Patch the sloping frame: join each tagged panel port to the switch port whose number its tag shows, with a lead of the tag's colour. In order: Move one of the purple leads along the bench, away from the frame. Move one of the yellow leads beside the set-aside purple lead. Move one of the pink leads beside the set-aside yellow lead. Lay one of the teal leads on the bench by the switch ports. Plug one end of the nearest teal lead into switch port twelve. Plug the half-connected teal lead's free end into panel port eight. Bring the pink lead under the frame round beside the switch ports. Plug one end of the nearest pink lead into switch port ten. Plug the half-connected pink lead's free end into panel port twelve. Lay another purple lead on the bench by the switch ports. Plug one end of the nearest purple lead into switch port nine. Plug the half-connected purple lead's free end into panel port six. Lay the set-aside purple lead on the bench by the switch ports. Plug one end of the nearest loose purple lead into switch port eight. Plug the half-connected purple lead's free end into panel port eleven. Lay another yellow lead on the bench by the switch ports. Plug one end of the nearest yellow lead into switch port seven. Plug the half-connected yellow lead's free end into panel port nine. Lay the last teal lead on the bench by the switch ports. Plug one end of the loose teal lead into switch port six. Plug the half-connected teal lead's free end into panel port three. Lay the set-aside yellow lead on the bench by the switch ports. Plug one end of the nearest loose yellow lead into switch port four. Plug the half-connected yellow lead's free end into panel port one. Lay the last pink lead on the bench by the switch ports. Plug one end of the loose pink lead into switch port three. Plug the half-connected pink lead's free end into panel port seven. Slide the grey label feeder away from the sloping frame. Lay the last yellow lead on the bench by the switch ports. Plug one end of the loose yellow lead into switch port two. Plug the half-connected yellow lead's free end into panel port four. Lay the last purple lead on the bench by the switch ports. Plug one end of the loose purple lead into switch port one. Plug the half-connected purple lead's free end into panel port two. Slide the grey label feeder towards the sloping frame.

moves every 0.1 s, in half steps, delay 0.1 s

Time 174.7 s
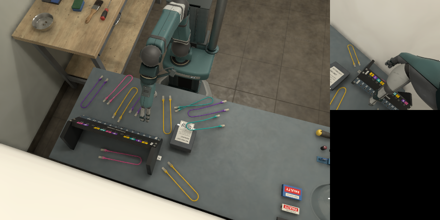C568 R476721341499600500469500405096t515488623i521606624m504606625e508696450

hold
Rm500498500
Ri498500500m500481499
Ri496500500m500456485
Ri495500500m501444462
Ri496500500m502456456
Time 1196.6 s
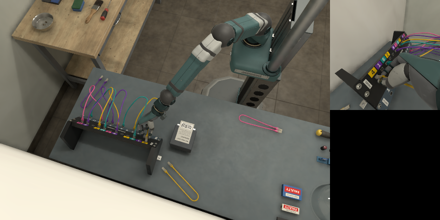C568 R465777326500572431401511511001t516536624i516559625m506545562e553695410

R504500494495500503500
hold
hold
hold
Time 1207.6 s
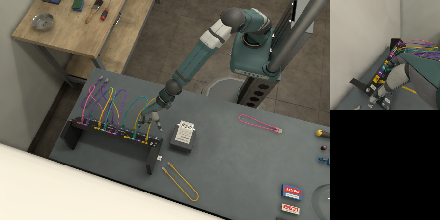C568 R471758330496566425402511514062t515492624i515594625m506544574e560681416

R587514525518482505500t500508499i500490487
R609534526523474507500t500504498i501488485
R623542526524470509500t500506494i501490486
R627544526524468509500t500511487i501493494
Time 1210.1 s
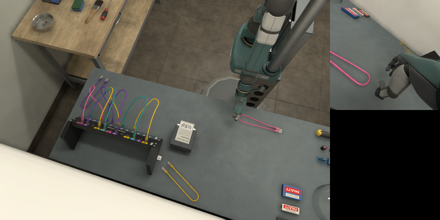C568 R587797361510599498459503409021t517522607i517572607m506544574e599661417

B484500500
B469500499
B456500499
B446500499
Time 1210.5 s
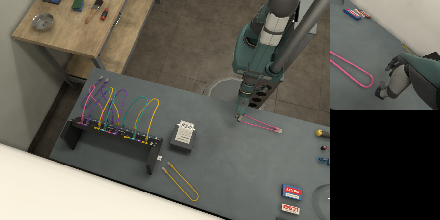C568 R593797359510599498459503409021t517522607i517572607m506544574e605661415

B439500499
B436500499
B438500499
B445500499
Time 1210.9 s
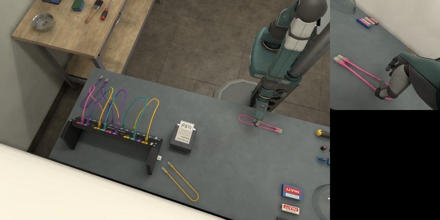C568 R616797352510599498458503409021t517522607i517572607m506544574e628661407

B454500499
B466500499
B480500500
hold
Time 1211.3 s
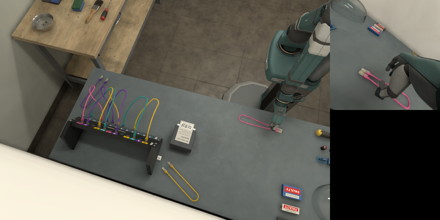C568 R633797346510600498458503409021t517522607i517572607m506544574e647661401

hold
hold
hold
hold
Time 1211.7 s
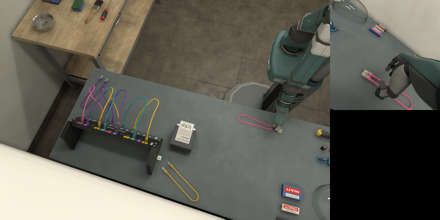C568 R636797345510599498458503409021t517522607i517572607m506544574e648661401

hold
hold
hold
R500512500
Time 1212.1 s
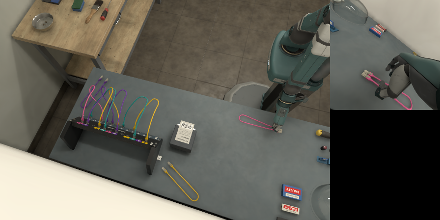C568 R636797345510599498458503409021t517522607i517572607m506544574e648661401

R497524499
R496538497
R496544497
R496540497
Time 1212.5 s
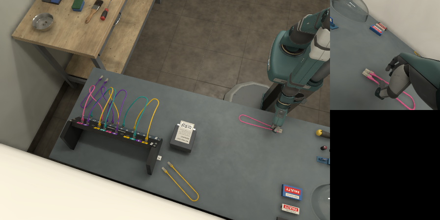C568 R636802345510600498458503409022t517522607i517572607m506544574e647664396

R497530499
R500516500
hold
hold
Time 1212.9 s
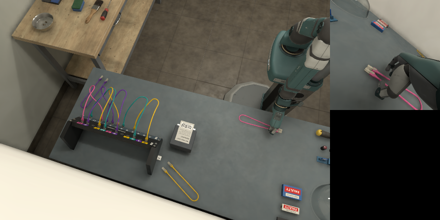C568 R636808344510600498458503409022t517522607i517572607m506544574e645669390

hold
R515500495499498498500
R530502488498496496500
R536510487498496496500
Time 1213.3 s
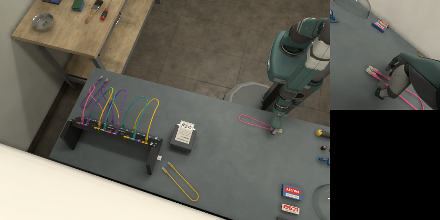C568 R637808344510599498458503409022t517522607i517572607m506544574e645669390

R532518489498496496500
R519524493
R507524497t500505500i500495501
R502516499
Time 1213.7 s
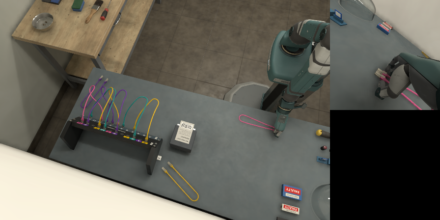C568 R643812342512599498461503408021t517522607i517572607m506544574e648672386

hold
Ri501494500
R501500502i501494500
Rt501502500i501494500
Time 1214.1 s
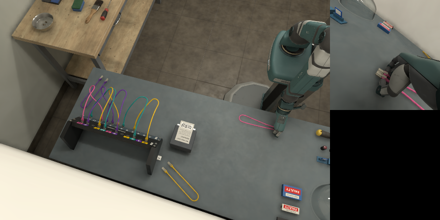C568 R643814342512599497461503408014t517526607i517566608m506544574e647674384

Rt500499499i500499499
Rt500502499i500498498m500500499
Rt500505498i501495497m500500497
Rt500506498i501494497
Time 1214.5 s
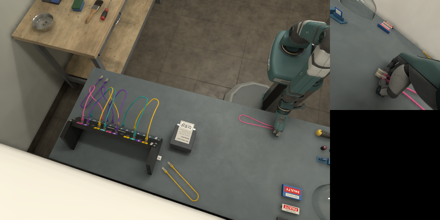C568 R643814342512599498461503408013t517526606i518564608m506544573e647674384

Rt500506498i501492497m500500497
Rt500507498m500500497
Rt501507498m500500497
Ri502491496m500500497
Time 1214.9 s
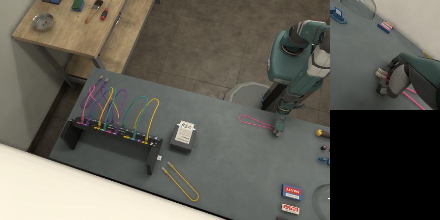C568 R643814342512599497461503408011t517528607i517564608m506544569e647674384

Rm500500497
Rm500500497
R500490500t500506497m500500497
R500476500i501491496m500500497
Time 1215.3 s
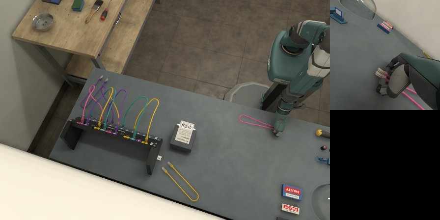C568 R643813342512599498461503408011t518528607i518564608m506544566e647674384

R499458498m500501498
R497446493m500501498
R494432483
R491420471
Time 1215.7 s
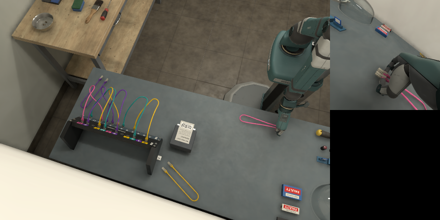C568 R642804341512599497461503408012t518528607i517564609m506545563e649668390

R490408465
R488398466
R490388469
R492382477
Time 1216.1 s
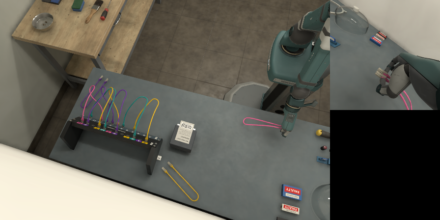C568 R640785334512599497461502408012t518528607i517564609m506545563e652658405

R495376485
R497374488
R497380493t499506497
R497392495
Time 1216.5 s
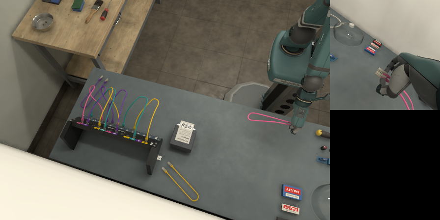C568 R639759331512599497461502408012t518528607i517564609m506545563e657651424

R498410496
R500426496
R500444496
R498460496
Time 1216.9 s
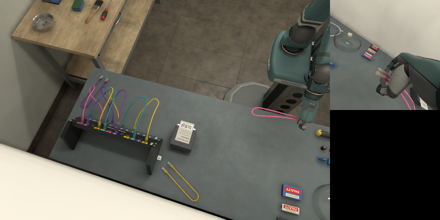C568 R639741330512599497461502408012t518528607i517564609m506545563e659649435

R499478498
hold
R500500500
hold
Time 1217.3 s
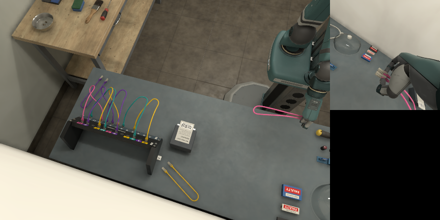C568 R639737329512599498461503408012t518528607i517564609m506545563e660649437

hold
R487502506499506498500
R473504513496512497500
R458504520494518496500
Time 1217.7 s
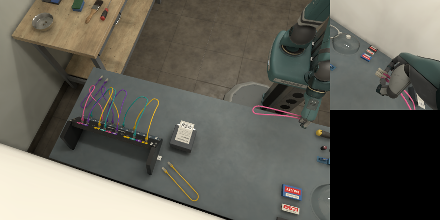C568 R638737330512599497459503409012t518528607i517564609m506545563e660649437

R446506526494524496500
R429508533491530495500
R415510540489536494500
R404512545487540495500
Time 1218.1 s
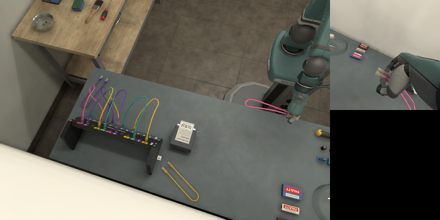C568 R628739334515598490445500417012t518528607i517564609m506545563e660649440

R395514549486544493500
R391516551484546494500
R390516554483544497500
R389514555483544497500
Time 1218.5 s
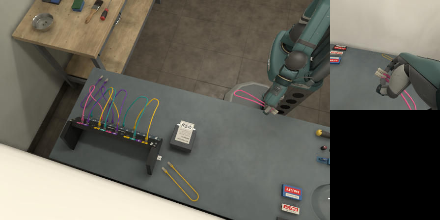C568 R605742343514595473420495441012t517528607i517564609m506545563e660649441

R389514555483544497500
R390516554483542497500
R391516556484540499500
R391516556482540500500
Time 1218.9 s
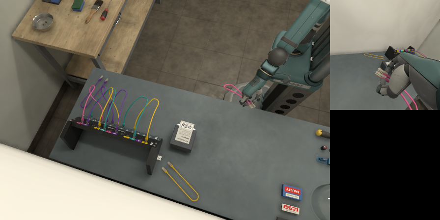C568 R584744353506591458406492468012t517528607i517564609m506545563e657649439

R391516556480540500500
R393516555480538500500
R392516553482536500500
R392516553481534502500
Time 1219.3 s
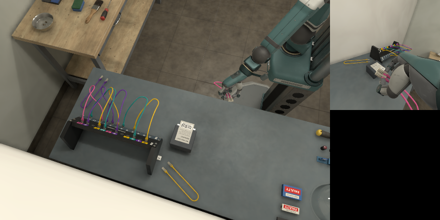C568 R565747361496585447401491493012t517528607i517564609m506545563e649650434

R393516555481534502500i502490495
R395516554481532502500
R395516554480530505500
R395518554480530505500
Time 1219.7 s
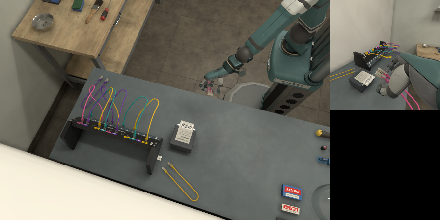C568 R540750371481576438402492520012t517528607i518564609m506545563e637653430

R395518554480528505500
R394516552480526505500
R396518551480526505500
R402530542480522505500
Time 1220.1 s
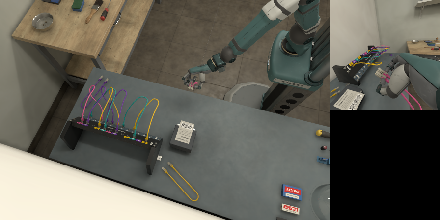C568 R518753381466566433408493539012t517528607i518564609m506545563e623659428

R412548528485516505500
R435572507491508504500
R458588486496502502500
R473594471498498501500
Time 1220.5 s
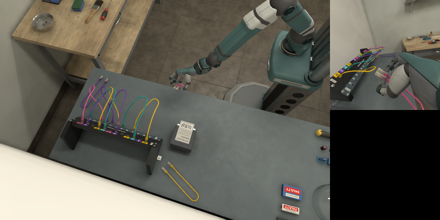C568 R502765384459559430412496548012t517528607i518564609m506545563e608670426

R474592464500496500500
R471586456500494500500
R469580453500494500500
R468574451500494500500
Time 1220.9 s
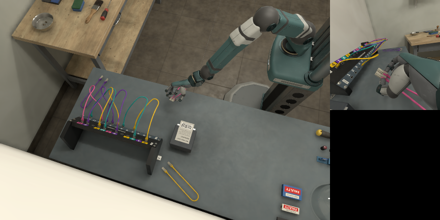C568 R497783375461559429411496545012t517528607i518564609m506545563e596685420

R467570449501494502500
R466568447499494503500
R467568449498494501500
R470562455
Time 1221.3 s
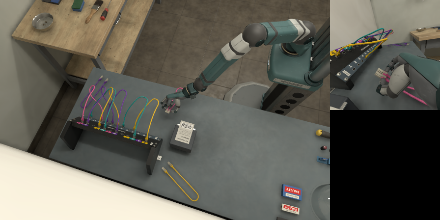C568 R490798364464558427409495541012t517528607i518564609m506545563e588701414

R476554463500496500500
R484544475
R490536483500498500500t499506498
R492528488
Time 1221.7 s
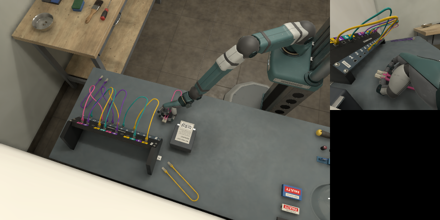C568 R486808357466558426408496539012t517528607i518564609m506545563e585715410

R494522492
R496514495t500506497
Rt501507497
hold
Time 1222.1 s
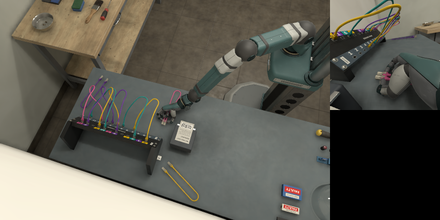C568 R485812355466558426408496539012t517528607i518564608m506545562e584721409

Ri502490496
hold
Ri501491496m500500501
Rt500502499i500497497m500499504
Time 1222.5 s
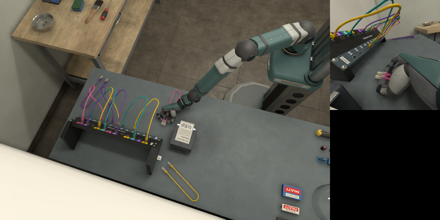C568 R484812355466558426408496539012t517528607i518564609m506545562e584721409

Rt499497500i499504499m500499506
Rt499493501i499508499m500498509
Rt499493501i499508499m500499509
Rt499494501i499506500m500501509
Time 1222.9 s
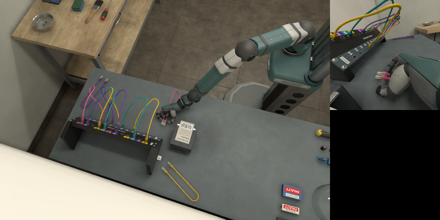C568 R484812356466558426408496539017t517524607i517569608m506543568e584721409

R501506497500500500500t500498499i500502500m500502509
R501506497t500500498m499503508
R502502499t500501499i500499500
R503490505
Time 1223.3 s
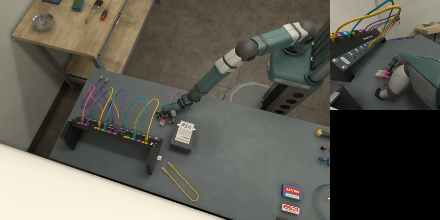C568 R484812356466558426408495538023t517521606i517573608m506543575e584721409

R506478517494504501500t500501500i500498500
R508472536484510503500
R510472550477514507500m500500499
R510474559473518508500m500500498
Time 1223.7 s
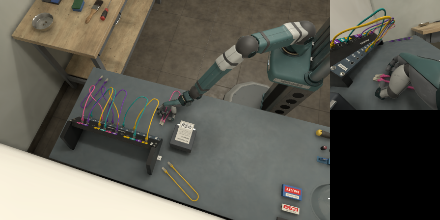C568 R485807361462553424410497543022t516521606i517572608m506545579e584716411

R509480557472516507500
R506484546478512506500m500500498
R505490529486508504500m500499498
R501496513
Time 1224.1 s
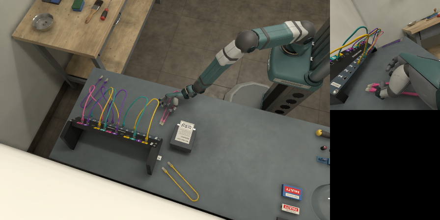C568 R487803372452538421415501552021t516522606i517572608m506545576e583713415

Rm500499498
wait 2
Ri500501501
Rt501496506i499506508
Rt501486516i498518516
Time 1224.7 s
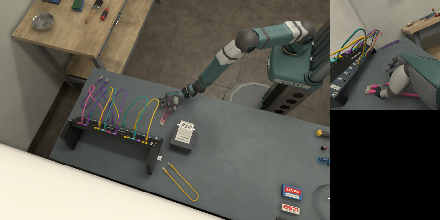C568 R487803372451536421415501553021t516522606i517572608m506544574e583713415

Rt501475517i499528515
Rt498471511i500524508
Rt499480503i501512501
Rt498490499i500506498
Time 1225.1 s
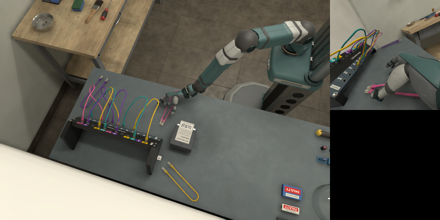C568 R487803372451536421415501553063t517495624i515602625m506544574e583713415

Rt499496499i500503499
Rt499498499
hold
R500490500t500515501i500483502
R500472500t500517502
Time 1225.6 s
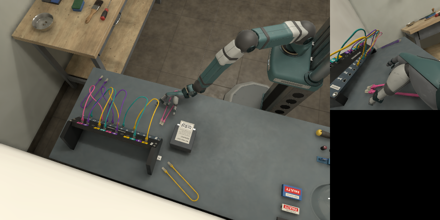C568 R487803372451536421415501553071t515488623i515606624m506544574e583713415

R509454500t500516501i500485501
R529442500498498501500t500512500i500490500
R561448498498496501500t500511500i500489500
R599476495500494500500t500513500i500489500
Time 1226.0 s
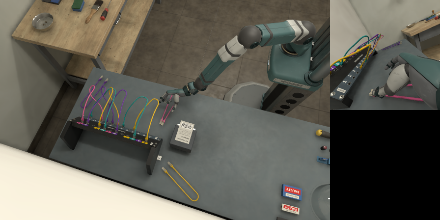C568 R488796372451536421415501553046t516505625i515588626m506544574e586705416

R627504493500492500500t500512500i500489500
R639516490500490500500t500509500i500488500
R639516490500488500500t500509500i500489500
R641516489500488500500t500508500i500493500
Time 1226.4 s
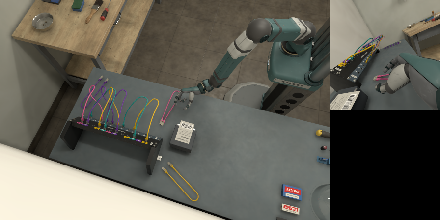C568 R509792372454536419413501549026t515519625i515575626m506544574e591694414

R641518489500488500500t500503500i500496500
R639516490500486500500i500497499
R626518481500484500500t500502500i500499500
R595518462498484501500
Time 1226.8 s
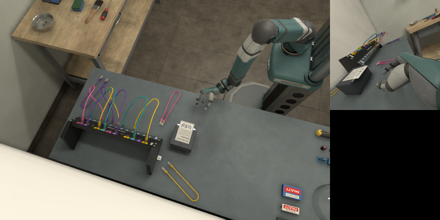C568 R541796371462536415409501541014t515526625i515566626m506543574e595692409

R558520450497484499500
R528516451499488498500
R511510462500492500500
hold
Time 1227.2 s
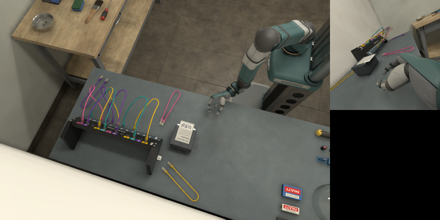C568 R555799363471536411405502532012t516528625i516566626m506543574e598695402

hold
hold
hold
B506500500
B516500500
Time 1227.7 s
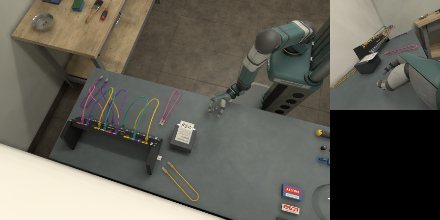C568 R556800361472536411405502530012t516528625i516566626m506543574e598695400

B529500500
B541500501
B551500501
B558500501
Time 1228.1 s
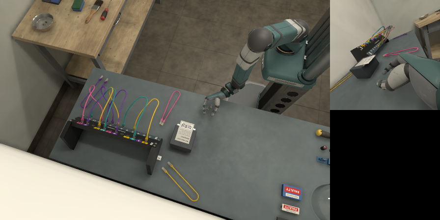C568 R548800363472536411405501530012t516528625i516566626m506543574e588695404

B564500501
B568500501
B568500501
B566500501
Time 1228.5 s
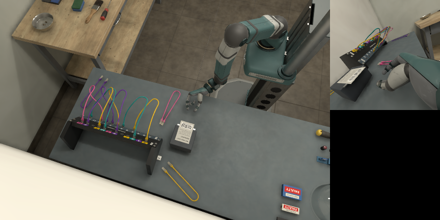C568 R521800372473536411405502530012t516528625i516566626m506543574e563695411

B561500501
R502500499 B554500501
B544500501
B534500500
